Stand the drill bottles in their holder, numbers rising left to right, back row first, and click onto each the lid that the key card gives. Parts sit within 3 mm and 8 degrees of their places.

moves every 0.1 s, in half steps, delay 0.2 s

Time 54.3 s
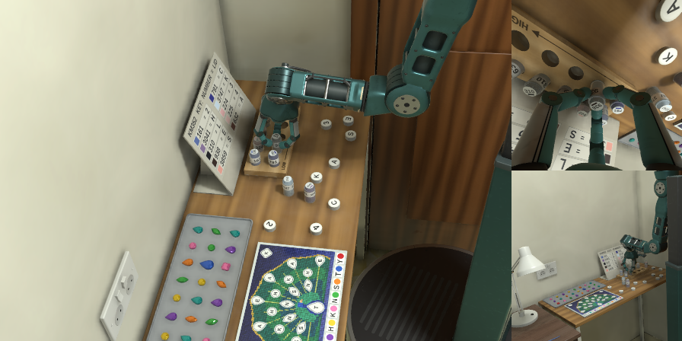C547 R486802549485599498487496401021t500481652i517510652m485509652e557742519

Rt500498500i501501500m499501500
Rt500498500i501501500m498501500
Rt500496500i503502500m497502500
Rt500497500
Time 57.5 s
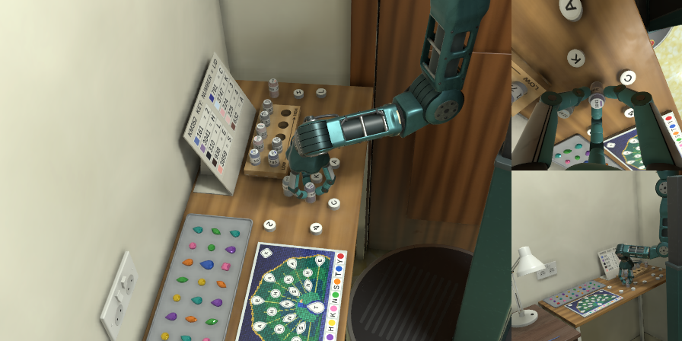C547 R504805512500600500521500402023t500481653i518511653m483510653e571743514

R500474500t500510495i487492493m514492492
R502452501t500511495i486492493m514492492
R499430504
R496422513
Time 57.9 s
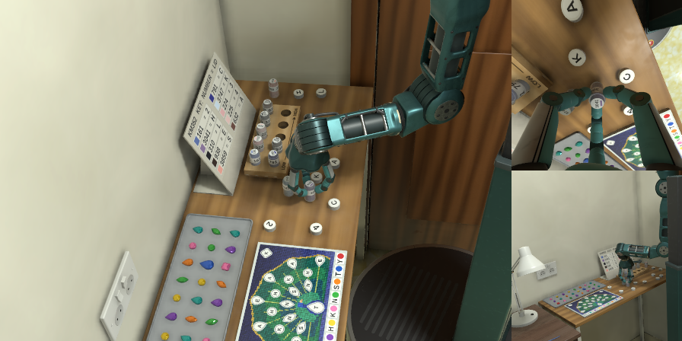C547 R504801512500600500521500402021t500482652i517510652m485509652e571743514

R485440543500502500500
R475468578500506500500
R469488597500506500500
R468498599500504500500
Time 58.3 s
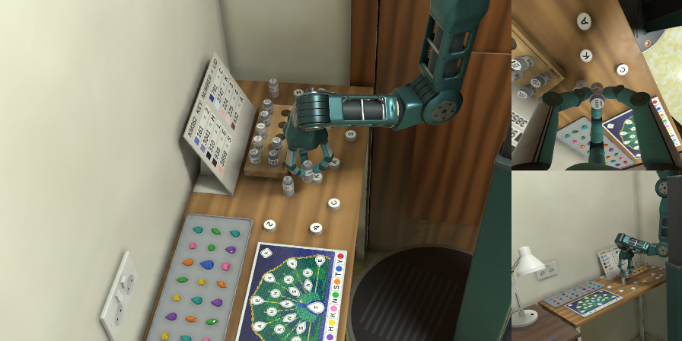C547 R502787519500600500520500402021t500482652i517510652m485509652e568743514

R468502599502502501500
R468502599
R468500601502496501500
R469504597502494501500
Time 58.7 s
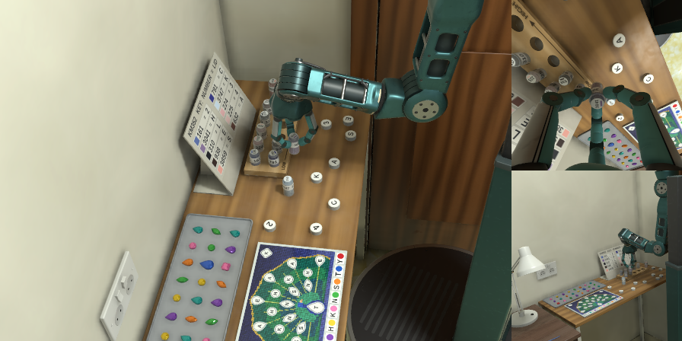C547 R495786540500600499518499402021t500482652i517510652m485509652e561742517

R475522576
R483540549502496501500
R492550521
R498548506
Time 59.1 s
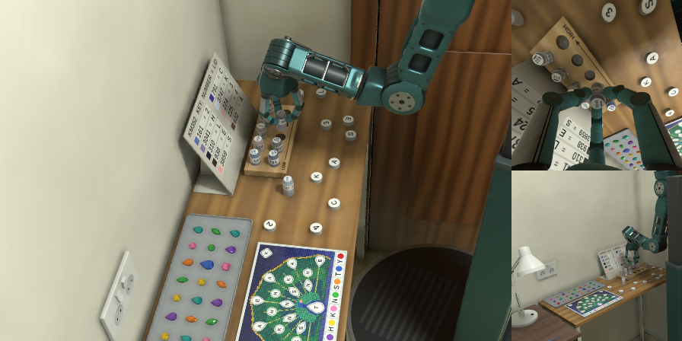C547 R489790558500600499520499402021t500482652i517510652m485509652e554741522

R501530498
R501510498
hold
hold
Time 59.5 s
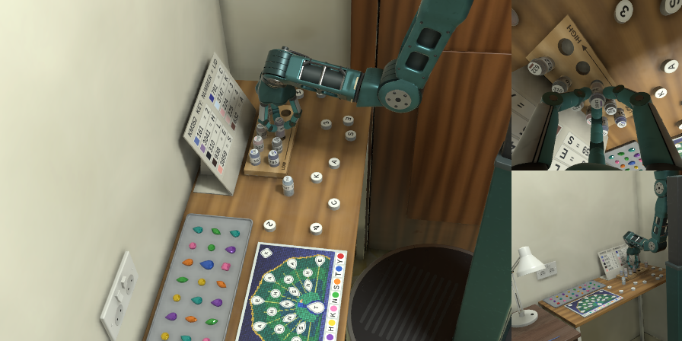C547 R488798560500600500522500402021t500482652i517510652m485509652e555741522

R500504500
R500508500
R500514500
R500520500t500508496i490494495m510494495
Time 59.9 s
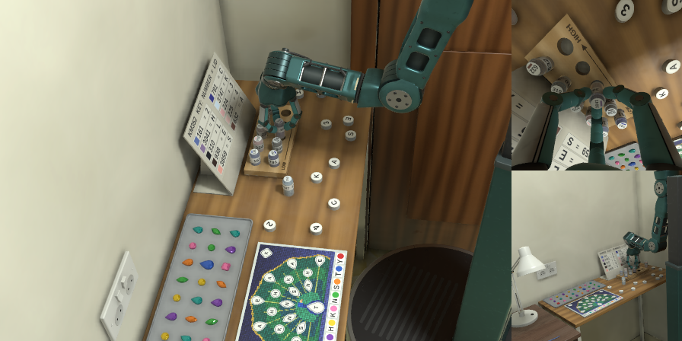C547 R488798560500600500522500402021t500482652i517510652m485509652e555741522

R499522502t500503499i497498499m503498499
R499518502t500499500i501500500m499500500
R500510500t500499500i501501500
Rt500498500i501501500m499501500
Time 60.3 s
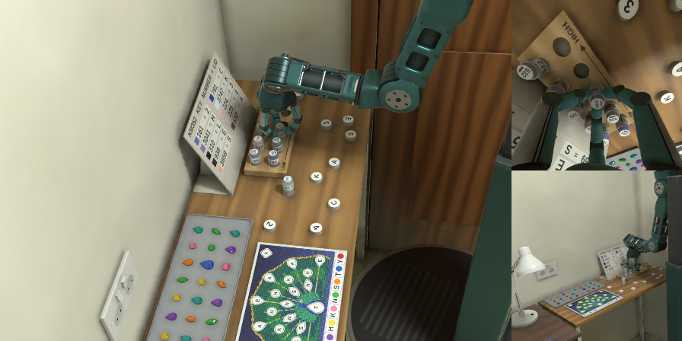C547 R488803560500600500522500402023t500481653i518510653m484509653e555741522

Rt500498500i502501500m498501500
Rt500495500i504502500m495503500
hold
Ri502501500
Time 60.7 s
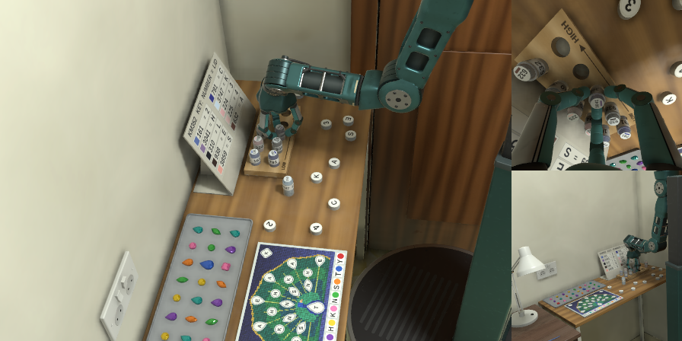C547 R488803560500600500522500402029t500478653i520512653m481511653e555741522

R500498500
R500478500
R501456496t500498500i502501500m498501500
R502450473500506500500t500497500
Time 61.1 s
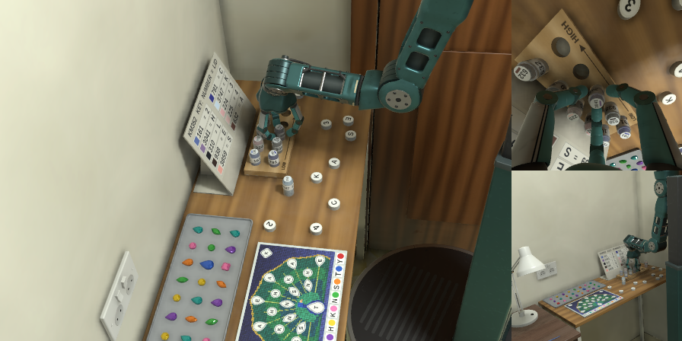C547 R488801560500600500522500402034t500475653i522513653m478513653e555741522

R503456447500510500500
R505472422500514500500t500499500
R506492404498516499500
R508500398498516499500
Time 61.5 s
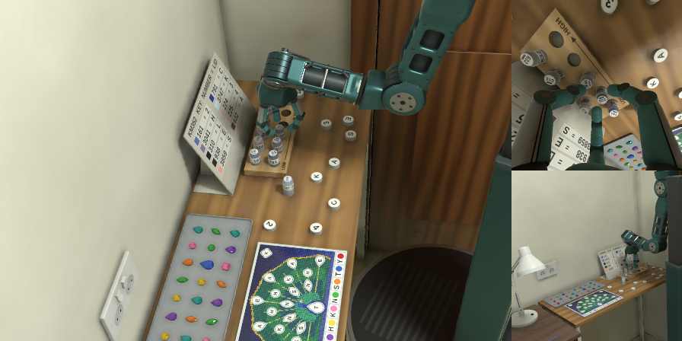C547 R489792550499600500515501401039t500472653i524514653m477514653e556741519

R506500397498514499500
R506502404498512499500
R507508414499510498500
R504520437499506498500
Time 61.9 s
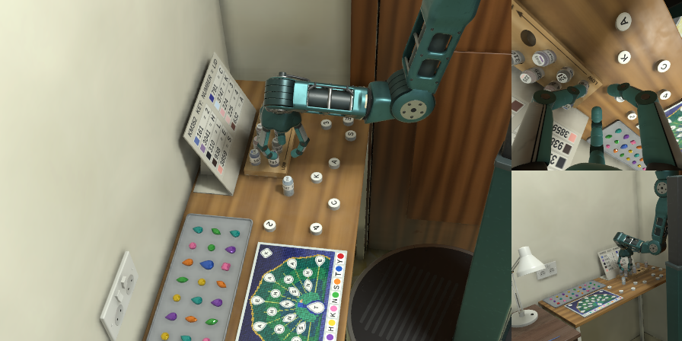C547 R491792528499600500504500400039t500472653i524514653m476514653e557742514

R501528463498504499500
R500520485
R501508498
hold
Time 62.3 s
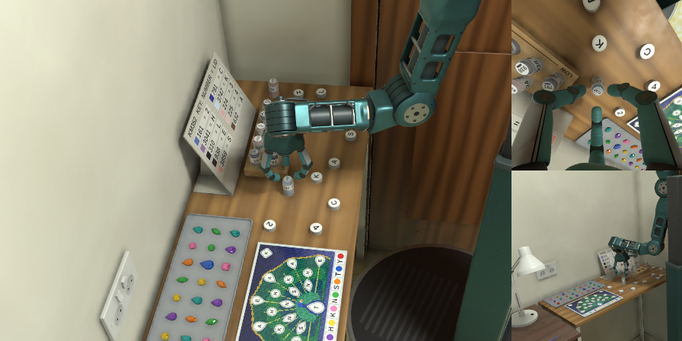C547 R491797518500600500500500400039t500472653i524514653m476514653e557741512

R500500500
R500502500
R500520500
R500536500t500503500i497498500m503498500
